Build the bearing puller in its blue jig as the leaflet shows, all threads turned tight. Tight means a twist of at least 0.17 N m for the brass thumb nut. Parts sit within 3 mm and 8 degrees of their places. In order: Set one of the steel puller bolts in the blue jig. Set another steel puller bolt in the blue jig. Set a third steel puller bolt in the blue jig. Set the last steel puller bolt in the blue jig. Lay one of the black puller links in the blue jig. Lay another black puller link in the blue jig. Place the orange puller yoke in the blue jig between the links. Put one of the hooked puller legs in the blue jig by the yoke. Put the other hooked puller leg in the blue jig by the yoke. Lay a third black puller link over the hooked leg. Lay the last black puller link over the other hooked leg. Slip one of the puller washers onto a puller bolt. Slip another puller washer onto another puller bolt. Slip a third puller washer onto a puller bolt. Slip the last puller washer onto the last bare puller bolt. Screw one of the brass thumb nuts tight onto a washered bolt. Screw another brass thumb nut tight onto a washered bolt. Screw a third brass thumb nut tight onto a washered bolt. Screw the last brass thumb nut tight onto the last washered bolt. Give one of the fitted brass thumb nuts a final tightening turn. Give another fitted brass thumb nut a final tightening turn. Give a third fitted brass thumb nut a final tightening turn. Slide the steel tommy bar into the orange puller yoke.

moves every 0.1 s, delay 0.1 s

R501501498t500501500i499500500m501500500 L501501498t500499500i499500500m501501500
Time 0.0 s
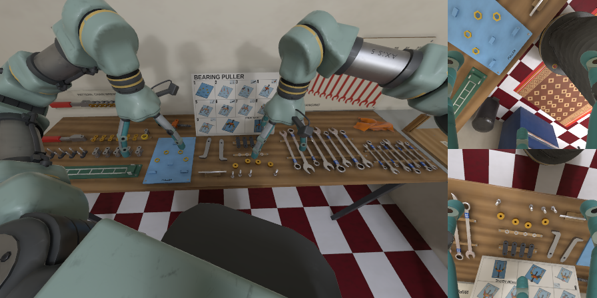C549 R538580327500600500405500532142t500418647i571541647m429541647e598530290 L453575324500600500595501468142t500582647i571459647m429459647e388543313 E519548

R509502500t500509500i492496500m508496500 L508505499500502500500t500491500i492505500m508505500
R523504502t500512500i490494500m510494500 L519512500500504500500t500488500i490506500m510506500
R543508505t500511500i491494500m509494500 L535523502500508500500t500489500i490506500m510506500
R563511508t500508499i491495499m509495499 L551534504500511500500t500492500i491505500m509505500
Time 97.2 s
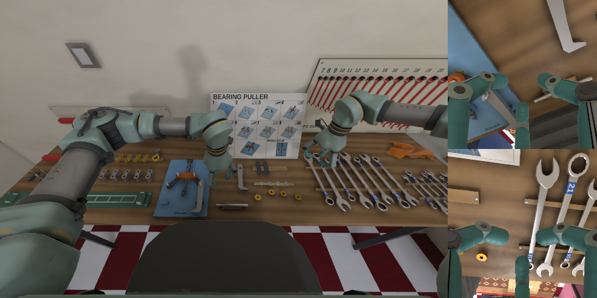C546 R595617346500600500592500461035t500474633i522513633m478513633e628538283 L500621329502600499600498503041t500529647i525486646m475486646e426559317 E500546

L555507530501502498500
L540513521501502498500
L522513511
hold
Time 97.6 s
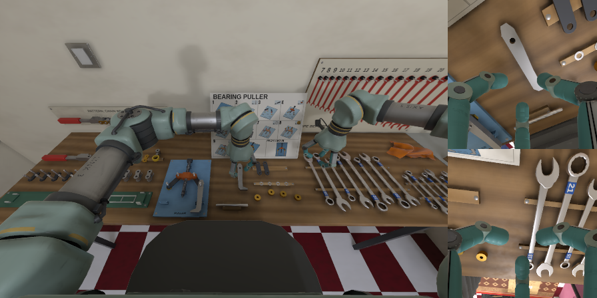C546 R594617346500600500592500461035t500474633i522513633m478513633e628538283 L517623339504600500600496501041t500529647i525485646m475486646e445560320 E500546

hold
hold
R499500498
hold
L499502498
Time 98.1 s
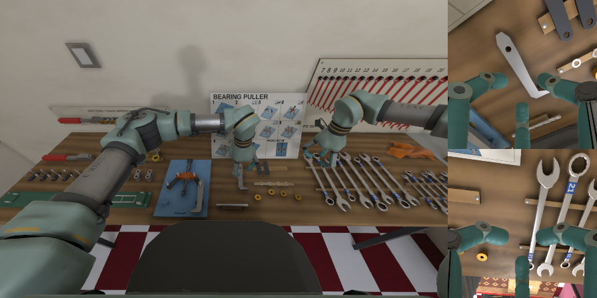C546 R594617346500600500592500461035t500474633i522513633m478513633e628538283 L519624339504600500600496500041t500529647i525485646m475486646e448562320 E500546

L498512499
L496523499500501500500
L495532499
L495535499
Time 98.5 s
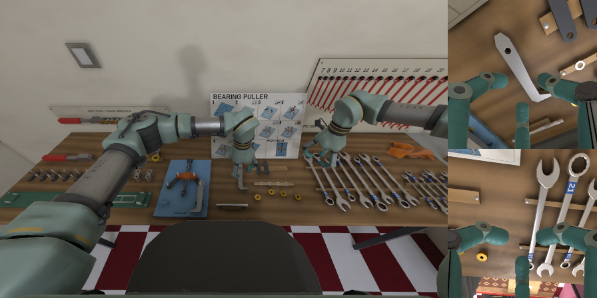C546 R594617346500600500592500461035t500474633i522513633m478513633e628538283 L518628340504600500600496500041t500529647i525485646m475486646e447563320 E500546

L497531499500501500500
L498524499
L499515498
hold
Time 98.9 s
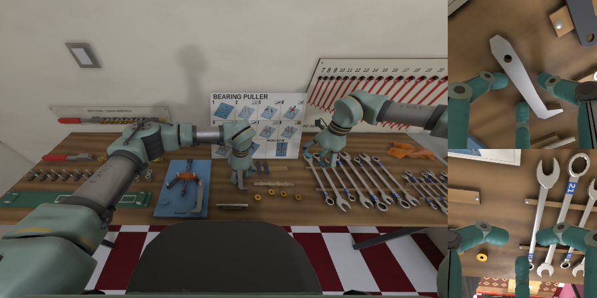C546 R594617346500600500592500461035t500474633i522513633m478513633e628538283 L518638340504600500600496499041t500529647i525485646m475486646e447569319 E500546

hold
Lm499500501
Li500500501
Lm499499501
Lt500496500i498502501m502501501
Lt500495500i496502500m504502500
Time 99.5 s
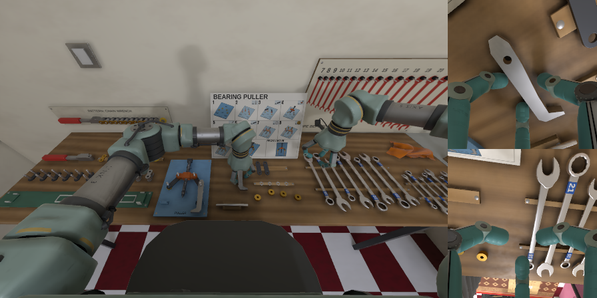C546 R594617346500600500592500461035t500474633i522513633m478513633e628538284 L518638340504600500600496498041t500529647i525486646m475486646e447570319 E500546

Lt500495500i496503500
Lt500495500i495503500m504502500
Lt500495500i496503500m504502500
Lt500495500i496502500m504502500
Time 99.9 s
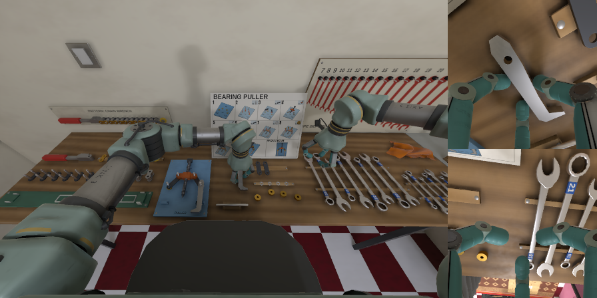C546 R594617346500600500592500461035t500474633i522513633m478513633e628538284 L518638340504600501600496498032t500523647i521488647m478488646e448570319 E500546

Lt500500499i496502500m504502500
Lt500501499i499500500m504502500
Lm504503500
Li501500500m504503500
Lm501501500
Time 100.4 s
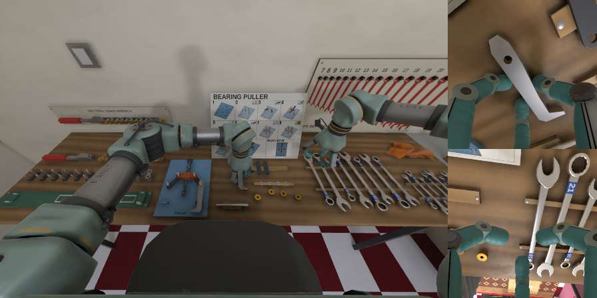C546 R594617346500600500592500461035t500474633i522513633m478513633e628538284 L518638340504600501600496498028t500523646i520488647m482489647e448570319 E500546

Lt500496499i494503498m504503498
Lt500492497i489506495m508505496
L499503498t500489495i485509493m512508493
L499500498t500489496i490507495m510507495
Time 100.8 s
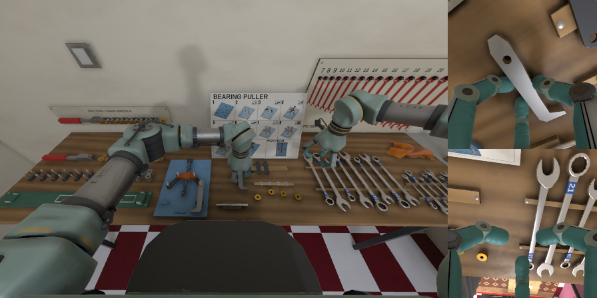C546 R594617346500600500592500461035t500474633i522513633m478513633e628538284 L518639340504600500600496498022t500522646i515490645m486490645e447570319 E500546

L499491498t500489496i495507497m507507496
L498478498i498507498m504508497
L495458497t500489495i498508498
L488445495m502508497e491471504
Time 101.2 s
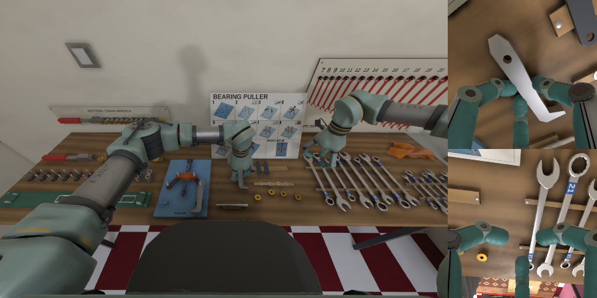C546 R594617346500600500592500461035t500474633i522513633m478513633e628538283 L517636340504600500600496499017t500521646i511491644m489491644e447569319 E500546

L467451488t500490496i494506496m506507496
L444468480
L425486474500499500500
L417497471
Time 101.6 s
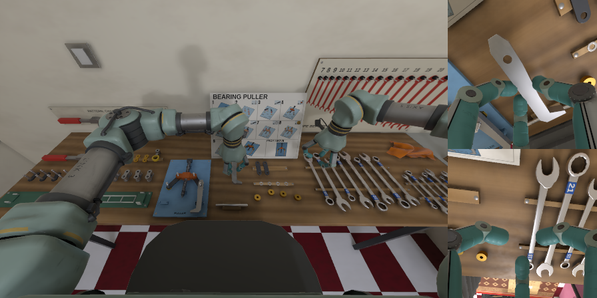C546 R594617346500600500592500461035t500474633i522513633m478513633e628538283 L507622336504600501600496498016t500522646i510491643m490491644e438560319 E500546

L414501471
L414503470
L414504470i497506498
L415504470
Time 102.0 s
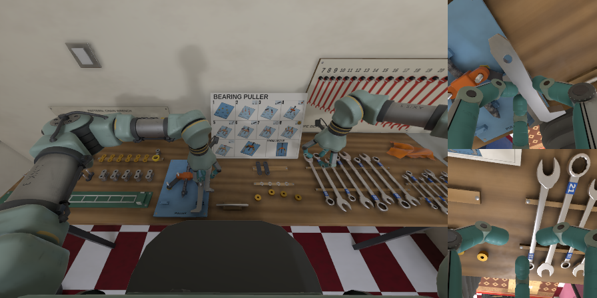C546 R595617346500600500592500461035t500474633i522513633m478513633e629538283 L481622328505600501600495499016t500522646i510491643m491491643e412560313 E500546

L415504470500499500500
L418503471i496506497
L428503474
L443502479
